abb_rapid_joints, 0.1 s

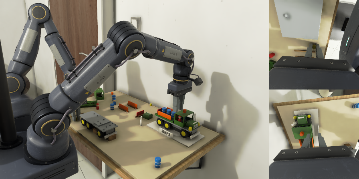R joints 14 37 9 68 -26 75 -90, 561 -339 155, 0 0 -100, -100 0 0, 26. L joints -25 31 1 133 -39 30 -27, 292 87 28, 0 0 -100, -100 0 0, 13. Torso joints 434. Base. Camera -162 -840 531, 64 69 -33, 74 -67 2
T_ROB_R: MoveAbsJ [13.9,36.9,9.1,67.9,-26.2,74.5,-89.9], vmax, fine, tool0;
T_ROB_R: g_MoveTo 26.3;
T_ROB_L: MoveAbsJ [-25.5,31.5,1.4,133.4,-39.0,30.2,-26.6], vmax, fine, tool0;
T_ROB_L: g_MoveTo 12.5;
Set_torso [433.7];
Set_base [0.0,0.0,0.0];

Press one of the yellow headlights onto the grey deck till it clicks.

T_ROB_L: MoveAbsJ [-24.7,26.2,5.5,131.7,-33.5,37.4,-29.9], vmax, fine, tool0;
T_ROB_L: g_MoveTo 0.0;
Set_base [-0.1,0.2,0.0];
